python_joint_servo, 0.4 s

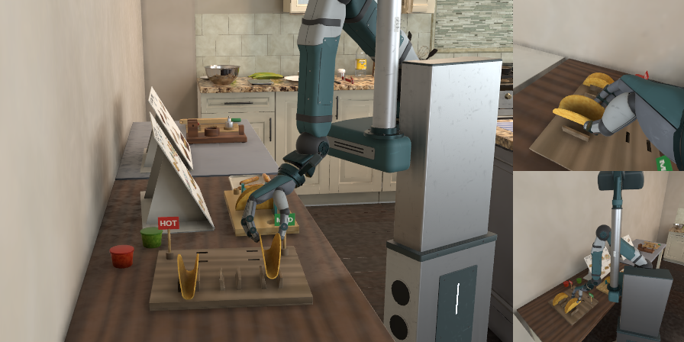R joints -97 43 134 -44 46, -32 471 113, -47 25 -85, 48 88 0, 35, tips 15 20 125, 22 70 125, 4 70 126. Torso joints 807. Base. Camera -1155 1203 597, 82 -51 -25, -53 -85 -1
arm.servo_j([-1.690, 0.747, 2.340, -0.774, 0.808])
arm.gripper.move(0.035)
arm.move_thumb(0.015, 0.020, 0.125)
arm.move_index(0.022, 0.070, 0.125)
arm.move_middle(0.004, 0.070, 0.126)
torso.move(0.807)
base.move(0.000, 0.000, 0.000)

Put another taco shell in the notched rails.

arm.servo_j([-1.538, 0.599, 2.371, -0.654, 0.808])
arm.gripper.move(0.021)
arm.move_thumb(0.015, 0.024, 0.123)
arm.move_index(0.021, 0.066, 0.124)
arm.move_middle(0.004, 0.069, 0.125)
